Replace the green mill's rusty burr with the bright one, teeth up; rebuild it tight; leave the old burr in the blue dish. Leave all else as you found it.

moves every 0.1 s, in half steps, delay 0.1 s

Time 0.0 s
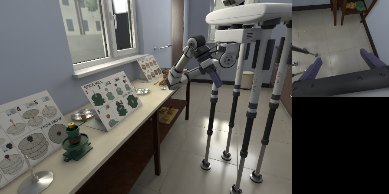C521 R584563428540582459455479413110e542579513

hold
R500494500
R500480500e500480500
R500464500e500464500
R500454500e500456500
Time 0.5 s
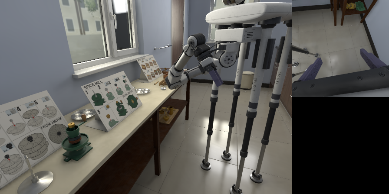C521 R584560428540582459455479413110e542578513

R500458500e500458500
R500466500e502464501
hold
hold
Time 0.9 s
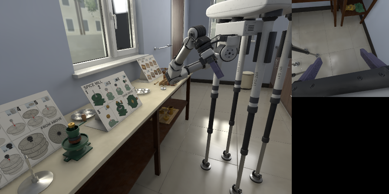C521 R584552428540582459455479413110e542569513

R500500500
hold
hold
R491488504491480515500e485458521
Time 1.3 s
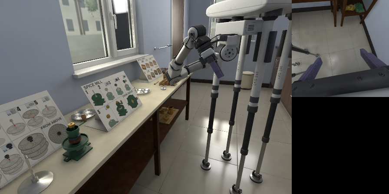C521 R584552428540582459455479413110e542569513

R481478505483460532500e474422536
R474472508480448541500e474410540
R473470510480444541500e482426529
R472470509482442541500e488432521
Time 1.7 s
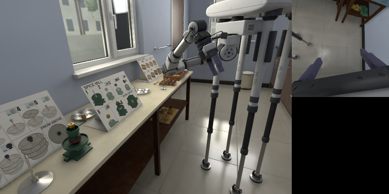C521 R580548429533586460488462408110e538556519

R472470509484442542500e490434520
R472470509484440542500e493446515
R473468507484440542500e496444519
R473470507487440541500e498446515
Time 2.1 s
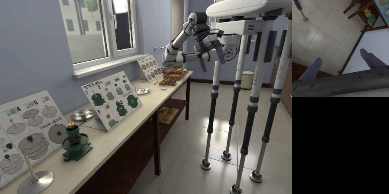C521 R574541431523589462539455419110e536543523

R473470510491440541500
R473468510492438540500e502442515
R473470507494438541500e506426529
R472470509496438542500e507434523
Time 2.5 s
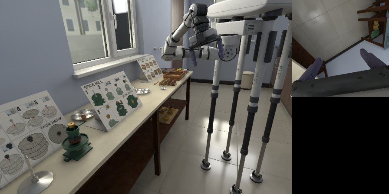C521 R568535433513592463580469449110e536532525

R474470508497438540500e509446517
R473468507500438539500e509450517
R472468509501436540500e512446519
R472468509502436539500e512452514
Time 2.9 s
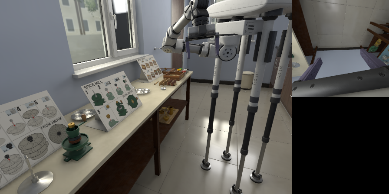C521 R562528435502594465599495491110e538519530

R474470508505438538500e515448521
R474472508506442536500e513458513
R477474507506448532500e507478504
R486484503503468518500
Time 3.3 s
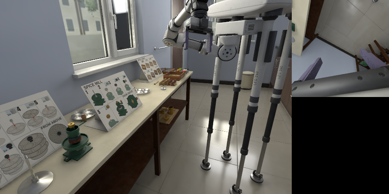C521 R557522436491594467592521535110e540509533

hold
hold
R500500500
R500500500502500501500
B503502495
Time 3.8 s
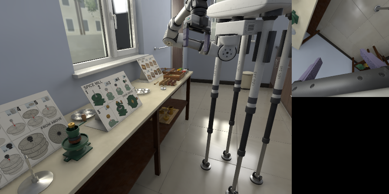C521 R556521437489594467587525543110e541509533

R500500500500500500500 B508506487
B515511476
B521515466
B527519457
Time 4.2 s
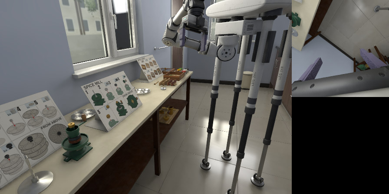C521 R550520438488594468588525540110e539509534

B532522449
B538525441
R498502499 B542528434
B545530429
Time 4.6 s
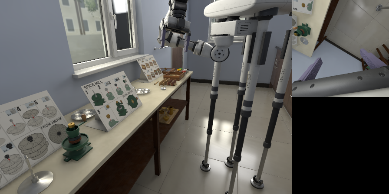C521 R529520444484594470593525527110e531509541

B548531425
B550532421
B552533419
B552533419
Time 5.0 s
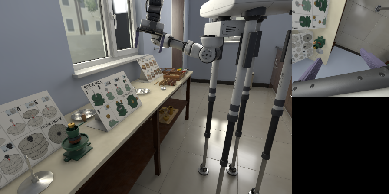C521 R498521459478594474597525506110e521509553

B552533420
B550532421
B548531424
B545529429
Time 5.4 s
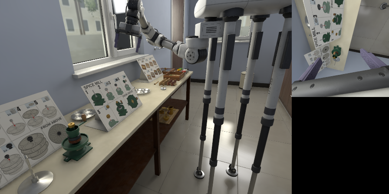C521 R469521482472594480595525484110e513509568

B541527435
B537525441
B532522449
B527519457
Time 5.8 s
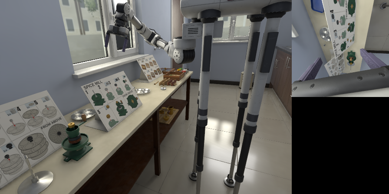C521 R450521506469594486591525465110e510509582

B521515466
B514510476
B508506486
hold
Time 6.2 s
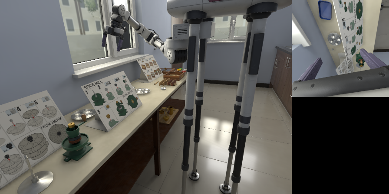C521 R441521520468594489586525456110e509509590

hold
hold
hold
hold
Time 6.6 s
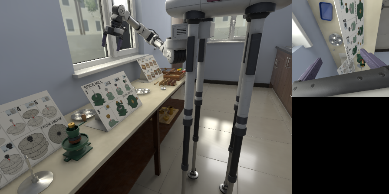C521 R441521522467594489586525455110e510509590

R492518463497508498500
R483534424493514496500
R477544402494518494500e439482458
R476546399494518494500e438478451
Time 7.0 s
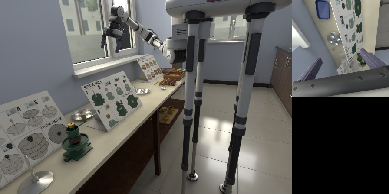C521 R439524514468594489584522451110e505508588

R479546396492520493500e436482447
R479546396491520495500e435490442
R476546397491520495500e435492437
R476546397491518495500e435496433
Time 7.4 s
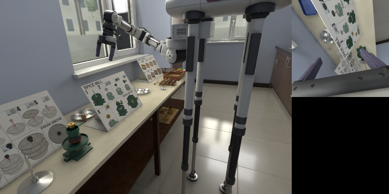C521 R434534493471595489577516438110e491504577

R477544398492520493500e437496427
R479546396492520493500e439502423
R476546397491520495500e442508421
R476546397491518495500e447510417
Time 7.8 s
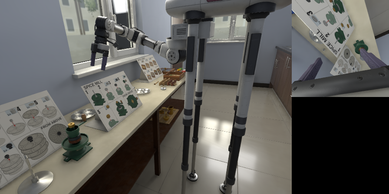C521 R430544471474596488568509427110e478503561

R477546398492520493500e449516414
R477546398494520494500e453520411
R477548395494520494500e458520407
R476548397492520493500e464522404
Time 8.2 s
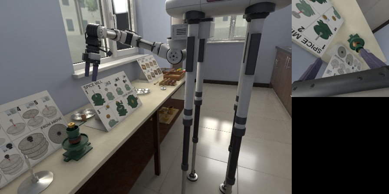C521 R425553450477596488557503418110e467506543

R477546398492520493500e471526405
R477546398494520494500e476530404
R477544402494518494500e482530405
R481538416496516495500
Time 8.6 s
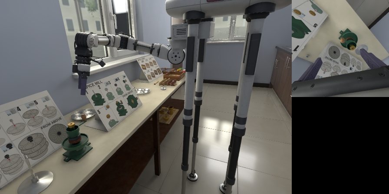C521 R420563429480597487544497410110e460511522

R489524449497510498500
R495508481
hold
hold
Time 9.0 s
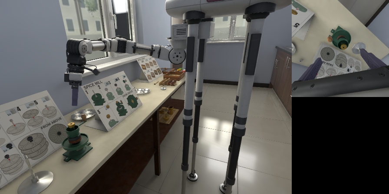C521 R418569417481597486537494407110e459515510

R494514494504490498460
R488530488509478493460
R485544482513470489460
R482548480516466489460
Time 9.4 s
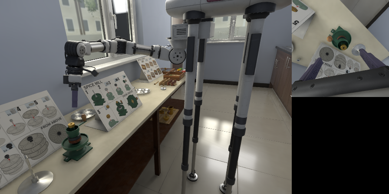C521 R416571416484598488544496410100e458517508

R483550478514462488460
R483550478513462489500
R484548481512466488500
R485544482509470489500
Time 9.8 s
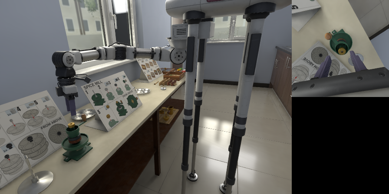C521 R413581412495600495565500424047e459525494

R490540489506482494500e511520458
R497540498e504512486
R499542502
R500540500
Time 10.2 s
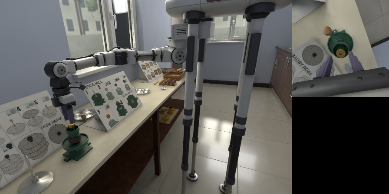C521 R410590409500600500575500434046e461530484

R500524500
hold
hold
hold
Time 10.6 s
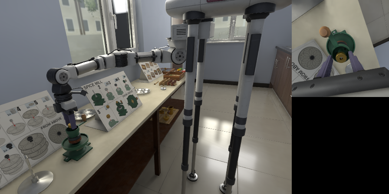C521 R411596409500600500575500434046e461532485

hold
R502500497
R505500496500500500460
R504500498500500500460
R500500500500500500460
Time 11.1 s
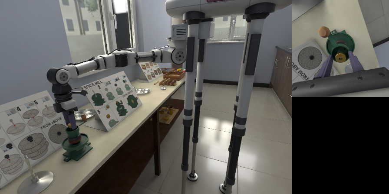C521 R411596409500600500575500434046e461532484

R500500500500500500461
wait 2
R500500500500498500500
R500500500500486500500
R500500500500470500500
